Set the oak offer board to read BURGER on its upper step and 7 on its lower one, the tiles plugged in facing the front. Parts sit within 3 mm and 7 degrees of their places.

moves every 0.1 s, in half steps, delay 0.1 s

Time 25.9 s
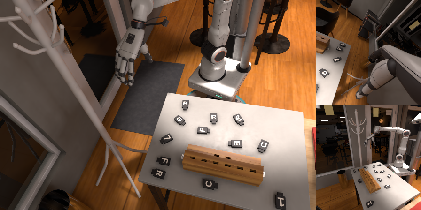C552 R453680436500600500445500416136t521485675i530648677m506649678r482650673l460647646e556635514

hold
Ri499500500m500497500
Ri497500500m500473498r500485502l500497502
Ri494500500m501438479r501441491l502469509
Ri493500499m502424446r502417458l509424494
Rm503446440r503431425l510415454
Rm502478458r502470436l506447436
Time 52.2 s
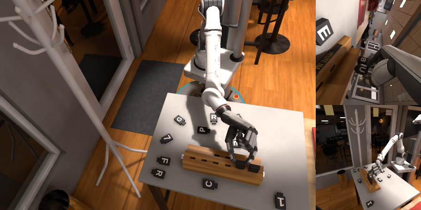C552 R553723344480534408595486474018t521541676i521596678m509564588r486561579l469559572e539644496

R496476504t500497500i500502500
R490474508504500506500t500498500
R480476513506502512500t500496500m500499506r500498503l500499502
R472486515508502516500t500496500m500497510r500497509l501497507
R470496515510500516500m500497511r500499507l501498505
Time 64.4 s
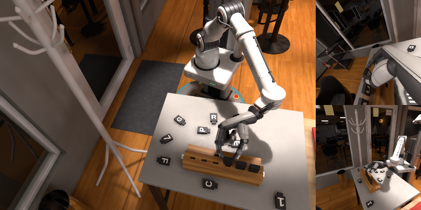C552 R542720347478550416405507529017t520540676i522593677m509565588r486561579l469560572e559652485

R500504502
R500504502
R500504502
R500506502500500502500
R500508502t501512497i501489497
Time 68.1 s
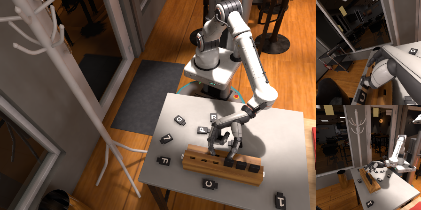C552 R535722350477549416404502528026t524534676i521601678m509562605r486557593l470555584e557650487

R500488502
R498484506502502500500t492495500
R491482522502510490500
R481484541503518480500t505500500
R472490559507528468500t508502500
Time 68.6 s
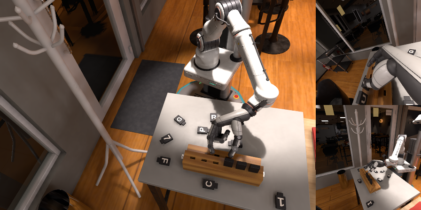C552 R534719353475550417406507533032t512529677i521602678m509562605r486557593l470555584e555648490

R464500571511536458500t508502500
R456510575515542450500
R452518575517544446500t502501500
R448524573518546441500
R446526574518546441500
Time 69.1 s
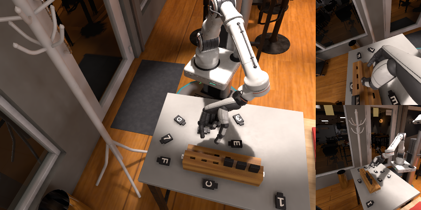C552 R524722371473568432430535562030t521531677i521602678m509562605r486557593l470555584e550644495

R444528574518544441500
R444528576518544441500
R446530576518544439500
R446534572516544440500
R444534572514544442500
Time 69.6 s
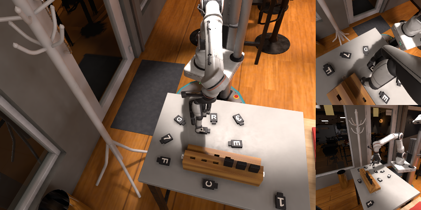C552 R510732394496589454493546589030t521531677i521602678m509562605r486557593l470555584e534644495

R442534574514544442500
R442534574512544440500
R444538572510544440500
R450538563509540446500
R455540555507538450500
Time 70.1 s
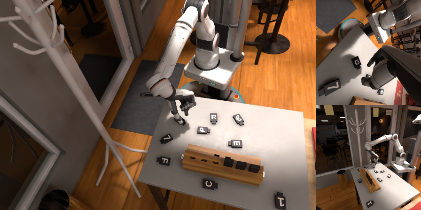C552 R497741413528587459551523583030t521531677i521602678m509562605r486557593l470555584e516649495

R465536543505532460500
R473528531503524470500
R483518520501516480500
R488510514500508490500
R496502506500504496500
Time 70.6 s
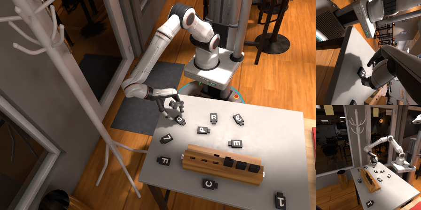C552 R489749421543577453573501568030t521531677i521602678m509562605r486557593l470555584e504654495

hold
hold
R500500502
hold
R500500502
R500500502
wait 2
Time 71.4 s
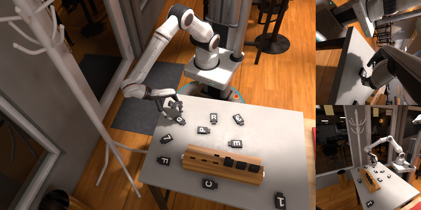C552 R489749422544576452574500567030t521531677i521602678m509562605r486557593l470555584e504654495

R500506502500498500500
R500512502
R500516500500498500500
R500518502t500503500i500498500
R500516502t500505500i500496500
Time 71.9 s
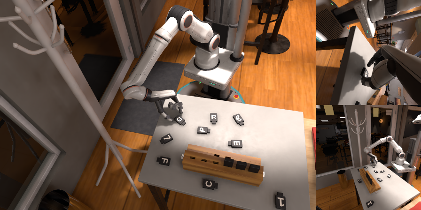C552 R489753422544576453573500569029t521532677i521602678m509562605r486557593l470555584e503655494

R500512502i500496500
Rt500503500i500496500
Rt501505499i500495499m500500499r500500499
Rt502512497i502487497m500500496r500500496l501501497
Rt503520495i503480495m500500495l501501496
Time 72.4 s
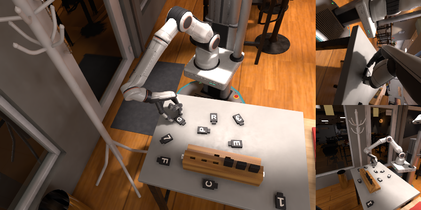C552 R489754422544576453573500568017t521540676i522595677m509562603r486557592l470555583e502656494

Rt503521494i503479494m500500495r500500496
R500492502t502520495m500500496r500500496l501501496
R500484502t502520495m500500496r500500496
R502474502t502518496i502483496m500500496r499501496l500501497
R502470502t501510498i501490498m500500496r499501496l500501497
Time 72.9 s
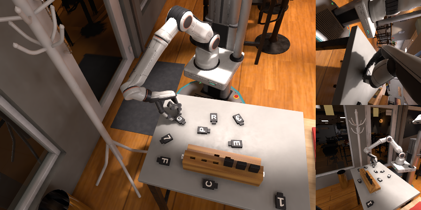C552 R489751422544576453573500568015t521542676i522593677m509562596r486557586l470557577e503655494

R500472502t501506499i501493499m500500496r500501496l500501497
R500476500m500500496r500501496l500501497
R502484500m500501496l500501497
R502494502t501509498i501490498r499502498
hold
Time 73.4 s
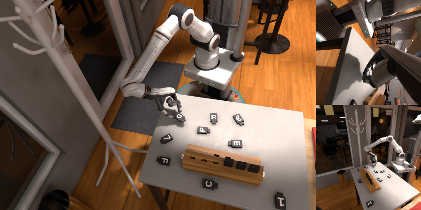C552 R489746422544576453573500568016t522541676i522593677m509563590r486559580l469559573e504653495

hold
R504494496500496504500m500501499r500502499
R508492490500490508500
R515486480500482518500t500511498i501489498
R523482467501472526500t500510498i501491498
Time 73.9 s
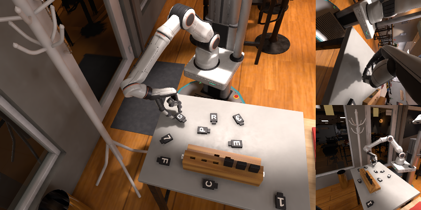C552 R490746420543579456569503572017t522541676i522593678m509564589r486561579l469559572e505653495

R535474451497462534500t500512497i501488497
R542470437495454542500t502515496i502486496
R554466426493448548500t502517495i502483495
R562466422491444552500t502520494i503481494
R566462426491444554500t502522494i503479494
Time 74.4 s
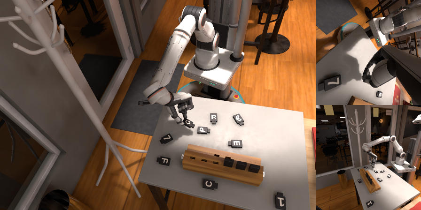C552 R502739402524592468521527594016t521541676i522593678m509564589r486561579l469559572e522652486

R564458430490446558500t502523493i503478493
R558466432488448558500
R552474433486448556500
R552474425483446552500
R558466416479444551500
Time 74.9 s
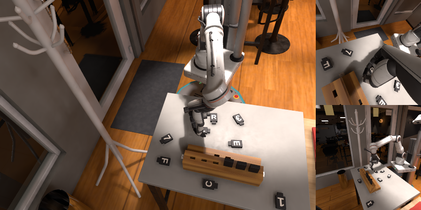C552 R516730382492592462457531584015t521542676i521592677m509564589r486561579l469559572e541651484

R556446410473446549500
R548432413471452547500
R534442421471454545500
R520468431473456543500
R515496448479460535500
